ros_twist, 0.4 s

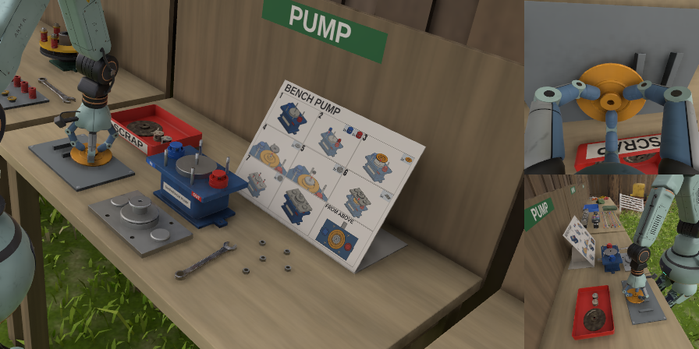R 356 230 20, -1 13 -99, 50 86 11, 37, tips 0 -26 133, 23 13 132, -23 13 132. Base. Camera -324 -1022 758, 64 60 -48, 73 -68 12

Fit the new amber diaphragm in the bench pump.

twist: {linear: {x: 0.001, y: 0.000, z: -0.001}, angular: {x: 0.00, y: 0.00, z: 0.00}}
gripper: {position: 0.028}
thumb: {thumb_x: 0.000, thumb_y: 0.013, thumb_z: 0.000}
index: {index_x: -0.011, index_y: -0.004, index_z: 0.002}
middle: {middle_x: 0.007, middle_y: -0.003, middle_z: 0.002}
cmd_vel: {linear: {x: 0.000, y: 0.000}, angular: {z: 0.000}}
